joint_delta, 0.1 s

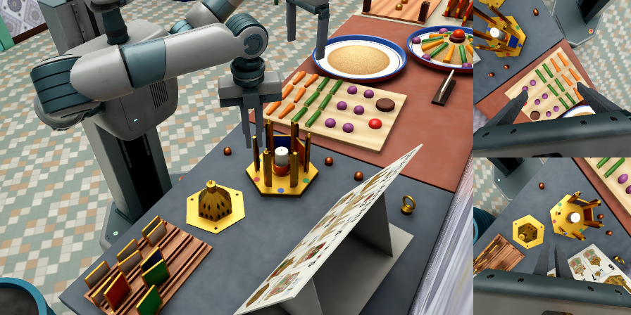R joints 126 17 -105 83 -56 90 -72, 600 -42 198, 1 1 -100, 71 70 1, 14. L joints 151 51 -124 105 -52 98 -64, 481 340 241, 0 0 -100, -94 34 0, 128. Torso joints 487. Base. Camera 1076 -572 794, -53 52 -67, 75 66 -8

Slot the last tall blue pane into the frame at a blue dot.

R518580462569497486552500 L501500500499500501499500 T499 B500500500
